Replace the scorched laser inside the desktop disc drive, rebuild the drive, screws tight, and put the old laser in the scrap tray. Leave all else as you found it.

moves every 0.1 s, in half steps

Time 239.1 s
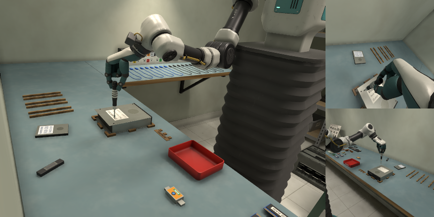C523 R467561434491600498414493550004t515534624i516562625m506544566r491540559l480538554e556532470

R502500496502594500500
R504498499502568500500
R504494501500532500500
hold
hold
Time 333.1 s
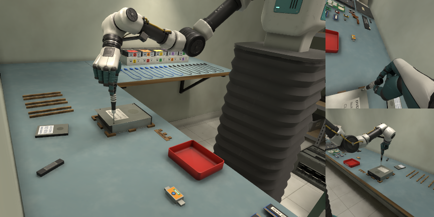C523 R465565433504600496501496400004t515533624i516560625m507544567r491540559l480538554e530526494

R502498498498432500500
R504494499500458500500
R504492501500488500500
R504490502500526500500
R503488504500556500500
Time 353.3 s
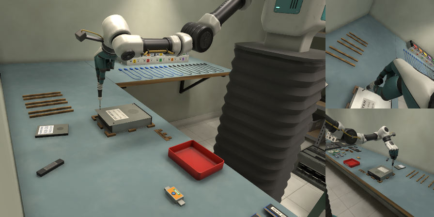C523 R448565461494600503454495589004t515533624i516560625m507544567r491540559l480538554e534520475

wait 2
Rt500504499i500496499m500500507r499500506l499501505
R504500501t501515496i502485495m500500505r499500504l499501503
R502502500t503525490i505475489m500500501r499501500l500502500
R502504500t503529488i505471487m500500497r500500497l501501497
R504506501m500500497r500500497
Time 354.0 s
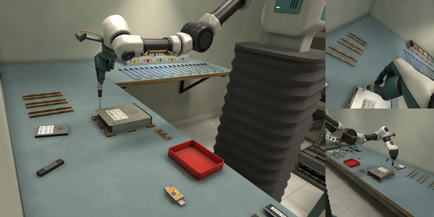C523 R448565461494600503454495589003t515534624i516560625m507544570r490540561l479540556e534520475

R504508501i506471486m500500497r500501497l500500498
Rm500500497r500501497l500500498
Rm500500497l500501498
Rt504528488m500500497r500501498l500501498
hold
Rm500500498l502498502
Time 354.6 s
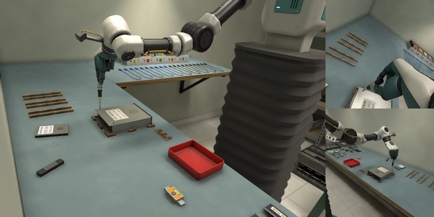C523 R448565461493600503454495589003t515534624i516560625m507544564r490542557l479540552e534520475

Rl502498502
Rr500500499
Rl501499501
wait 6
R504510501500482500500
R504510501500464500500
R506510503500458498500
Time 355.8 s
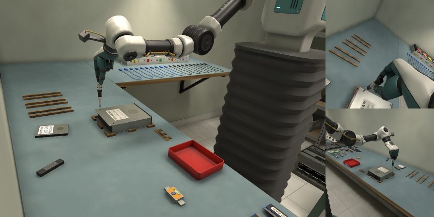C523 R448565461493600502444495582003t516534624i516560625m507544564r490542557l480538554e536524478

R506510503500456498500
R504510502500456500500
R504510501500458500500
R502498498500500500500
hold
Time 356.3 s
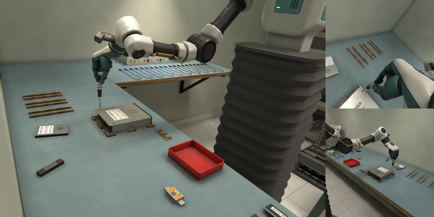C523 R448565461493600499424495564003t518534624i516560625m507544564r490542557l480538554e540531485

R501498496
hold
hold
hold
R506500501
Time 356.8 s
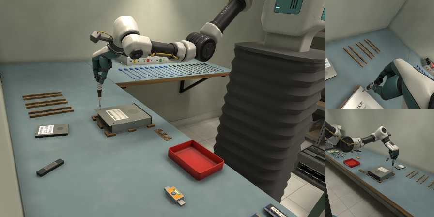C523 R448565461493600500426495568003t518534624i516560625m507544564r490542557l480538554e540530484

R506502501
R506504501500494498500
R504506501500488498500
R504506501500480500500
R504506501500474500500
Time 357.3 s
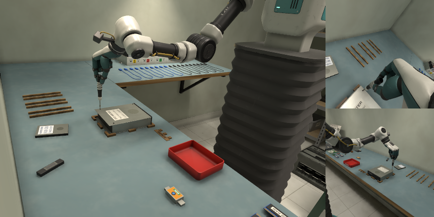C523 R448565461493600499421495562003t518534624i516560625m507544564r490542557l480538554e541532486

R502506502500470500500
R502506500500472498500
R504506501500482498500
hold
hold
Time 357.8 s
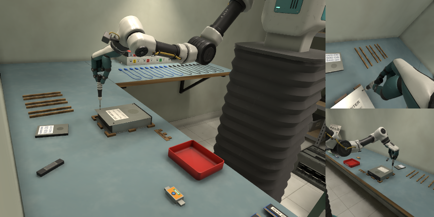C523 R448565461493600498412495546003t518534624i516560625m507544564r490542557l480538554e542535490

hold
R502508498
R502510498500498500500
R504510501500488500500
R504510501502476498500
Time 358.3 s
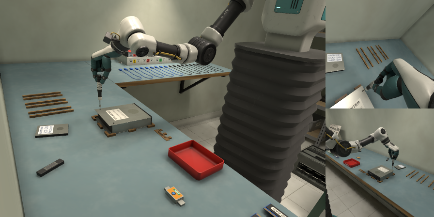C523 R448565461492600498409494542003t519534624i516560625m507544564r490542557l480538554e543535491

R504510501502470498500
R502510500500470498500
R502510500500470498500
R504510499500472498500
R504510499500482498500
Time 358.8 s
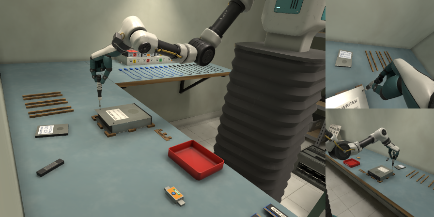C523 R448565461494600496402494518003t521535624i516560625m507544564r490542557l480538554e543537497

hold
hold
hold
R504510499500490500500
R504510501500480500500
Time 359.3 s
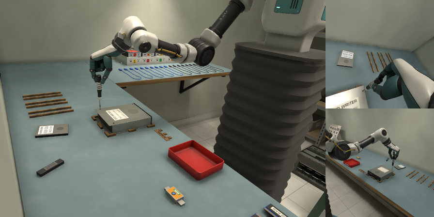C523 R448565461493600496401494513003t521535624i516560625m507544564r490542557l480538554e543537499

R504510501502474498500
R502510500502474498500
R502510500500474498500
R502510498500478498500
R504510499500486498500
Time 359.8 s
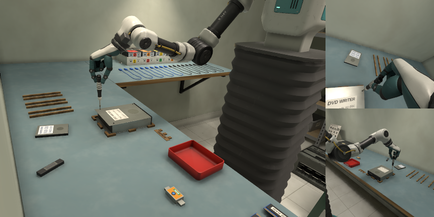C523 R447565461494600495400494492002t522535624i516560625m507544564r490542557l480538554e543538504

hold
hold
hold
R502510498500478498500
R502510500502460498500
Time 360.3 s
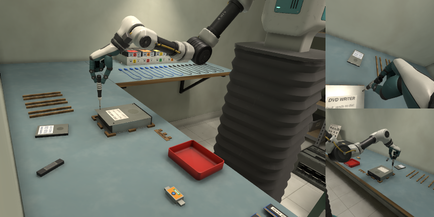C523 R448565461495600494402494482002t522535624i516560625m507544564r490542557l480538554e542538506

R502510502502452500500
R502510500500450498500
R502510498500450498500
R502510498500450498500
R502510498500452498500
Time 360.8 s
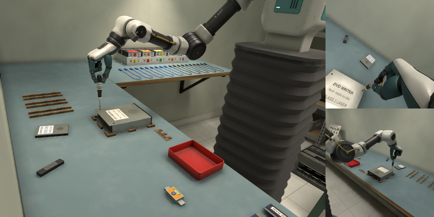C523 R447565461498600493419494442003t521535624i516560625m507544564r490542557l480538554e537534516

R502510498500452498500
R502510498500452500500
R502510498500450500500
R502510500502450498500
R502510498502452498500
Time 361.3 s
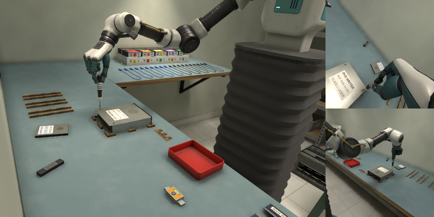C523 R447565461501600493451494413003t521535624i516560625m507544564r490542557l480538554e530528518

R502508498500452498500
R502508498500454498500
R504508499500470500500
R504508499500488500500
hold
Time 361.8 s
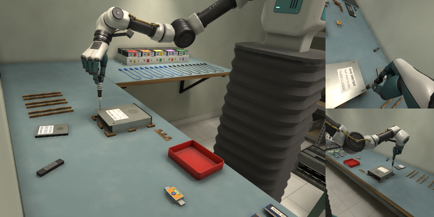C523 R447565460502600493475494403003t521535624i516560625m507544564r490542557l480538554e524522514

hold
R506502501t495503500i502490497m499500511r500499509l499501505
R504496501t495505499i501494498m499500509r500499508
Rt497510497i502491497m500500504r500500503l500502501
Rt500515496i501490497m500500497r500500497l501501497
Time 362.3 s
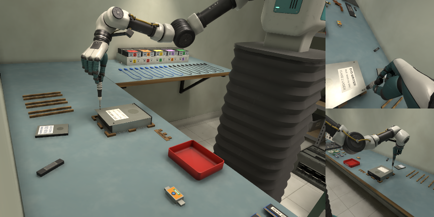C523 R447565461503600494475495403004t517533624i516560625m506544571r490541563l479539557e524522514

Rt502514496
Rt502513496i502488496m500500497r500500497l500500498
Rm500500497l501499499
Rt501512496
hold
Rl501499500
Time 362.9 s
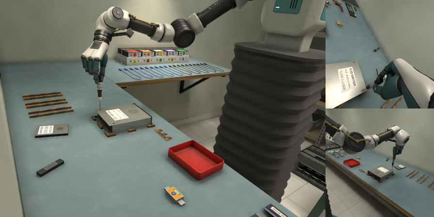C523 R447565461503600494475495403004t517534624i516561626m506543566r491541559l480538555e524522514

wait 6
R504490499
R504484499500506500500
R502482500500536500500
R504484502500568500500
R508488503500588500500
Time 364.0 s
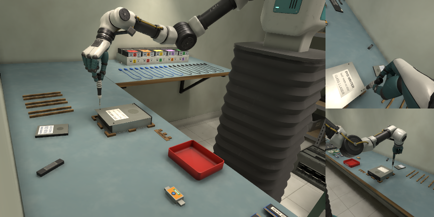C523 R447563461502600494452495412004t517534624i516561626m506543566r491541559l480538555e528526518

R508492501500594500500
R508494501500598500500
R506496499500598502500
R506496499502602500500
R506496499502606500500
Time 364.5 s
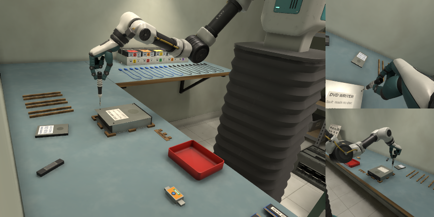C523 R448562462496600494402495481004t517534624i516561626m506543566r491541559l480538555e541537508

R506496497502612500500
R506496497502618500500
R505494495502618500500
R505494495502606500500
R507494495502590498500
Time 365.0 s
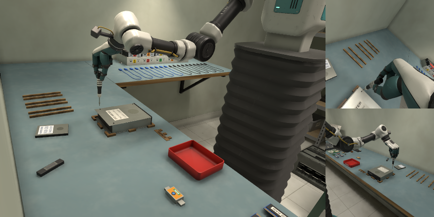C523 R448562461493600500432495573004t517534624i516561626m506543566r491541559l480538555e539528482

R506494499500580498500
R506494499500556500500
R504494501502526500500
hold
R504494501
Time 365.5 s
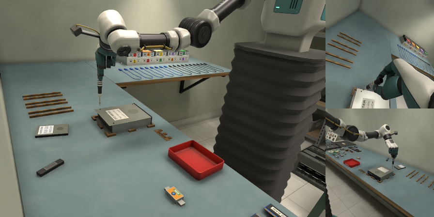C523 R449562461494600504467494594004t517534624i516561626m506543566r491541559l480538555e532516473

hold
hold
R504508497
R505518495
R504516497
